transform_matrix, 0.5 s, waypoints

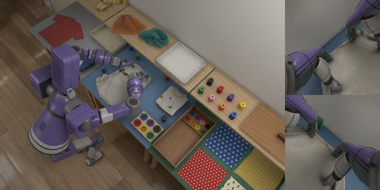R 670 -69 736, 4 0 -100, 99 15 4, 82, tips 15 -5 124, 21 93 125, 4 93 125, -13 93 122. L 666 77 737, 5 -1 -100, -99 16 -5, 83, tips 15 4 124, 21 -94 126, 4 -93 125, -13 -94 122. Base. Camera -35 -779 2353, 33 33 -88, 71 -70 1
right matrix: -0.152 0.987 0.041 0.670 0.988 0.153 0.000 -0.069 -0.006 0.041 -0.999 0.736; gripper: 0.082; thumb: 0.015 -0.005 0.124; index: 0.021 0.093 0.125; middle: 0.004 0.093 0.125; ring: -0.013 0.093 0.122
left matrix: -0.155 -0.987 0.047 0.666 -0.988 0.155 -0.008 0.077 0.001 -0.048 -0.999 0.737; gripper: 0.083; thumb: 0.015 0.004 0.124; index: 0.021 -0.094 0.126; middle: 0.004 -0.093 0.125; ring: -0.013 -0.094 0.122
base: 0.000 0.000 0.000

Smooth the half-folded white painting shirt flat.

right matrix: -0.156 0.987 0.035 0.677 0.988 0.156 0.002 -0.069 -0.004 0.035 -0.999 0.736; gripper: 0.096; thumb: 0.015 -0.011 0.123; index: 0.021 0.101 0.125; middle: 0.004 0.101 0.125; ring: -0.013 0.101 0.122
left matrix: -0.156 -0.987 0.040 0.673 -0.988 0.156 -0.006 0.076 0.000 -0.041 -0.999 0.736; gripper: 0.096; thumb: 0.015 0.012 0.123; index: 0.021 -0.100 0.126; middle: 0.004 -0.100 0.125; ring: -0.013 -0.103 0.121
